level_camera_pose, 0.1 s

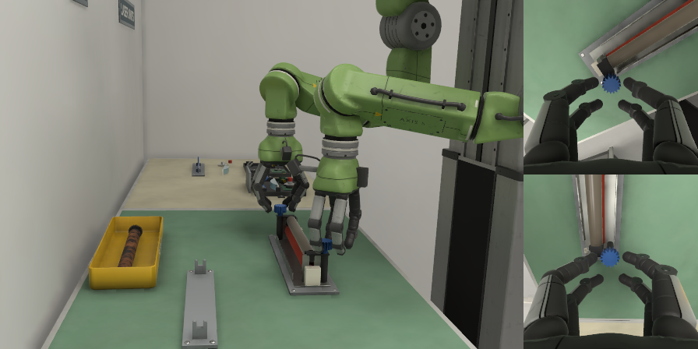R 43 295 1182, 0 100 0, -99 0 -15, 35, tips 18 -26 146, 18 25 147, -18 20 145, -18 -19 145. L 131 295 919, -1 100 0, 45 0 89, 34, tips 19 25 146, 18 -25 146, -18 -20 145, -18 20 145. Base. Camera 377, 0 19 98, 100 -2 0
R511574546500600500401500485035t500500500i500500500m500500500r500500500 L533574480499600500545500589034t500500500i500500500m500500500r500500500 B500500500

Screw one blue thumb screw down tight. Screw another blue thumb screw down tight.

R511573546500600500401500485038t500498501i500503500m500508502r500492502 L533573480499600500545500589038t499503500i500497500m500492501r500508501
